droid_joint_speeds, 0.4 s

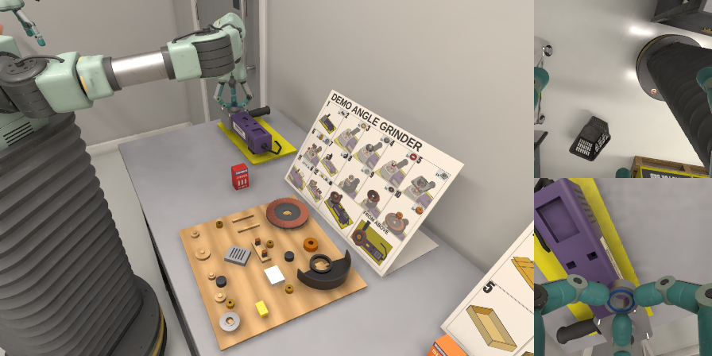R joints 103 61 -107 84 -115 103 86, 514 -446 154, 0 0 -100, 11 99 0, 25, tips 0 -22 132, 17 9 132, -18 9 132. L joints 115 48 -83 116 -112 133 -67, 392 226 339, 0 0 -100, 0 -100 0, 142, tips 0 82 147, 71 -41 147, -71 -41 147. Torso joints 402. Base. Camera -449 -882 663, 75 25 -61, 32 -95 0

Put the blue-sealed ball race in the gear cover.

[-0.14, -0.59, 0.05, -0.82, 0.12, 0.00, -0.23, 0.93, 0.000, 0.000, 0.000, -0.003, -0.001, -0.001, 0.003, -0.003, -0.002, 0.00, 0.00, 0.00, 0.01, 0.00, 0.00, 0.01, 0.00, 0.000, 0.000, 0.000, 0.000, 0.000, 0.000, 0.000, 0.000, 0.000, 0.000, 0.000, 0.000, 0.000]
